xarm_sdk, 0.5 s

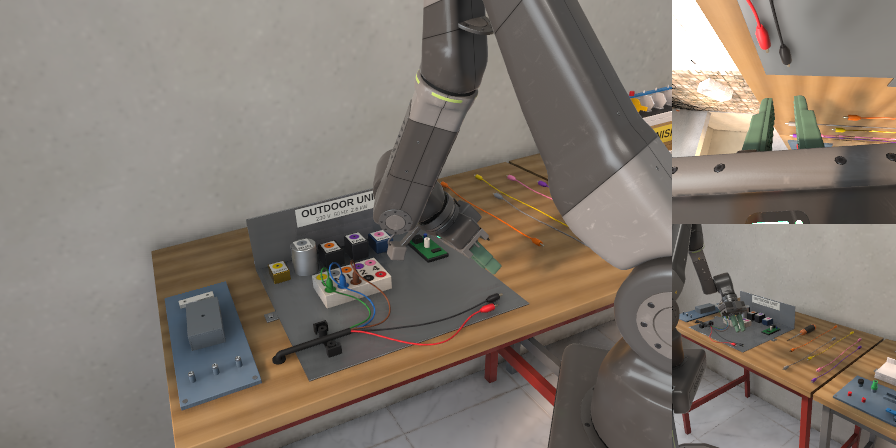R 303 -251 860, -54 -35 -77, 69 -70 -17, 19. Base. Camera 168 496 1333, 43 -78 -46, -89 -44 -10
arm.set_servo_cartesian([303.1, -251.4, 860.0, -167.9, 38.0, 52.0])
arm.set_gripper_position(144)
base.move(0.0, 0.0, 0.0)

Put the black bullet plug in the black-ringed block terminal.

arm.set_servo_cartesian([295.7, -248.3, 831.1, -179.6, 45.1, 53.8])
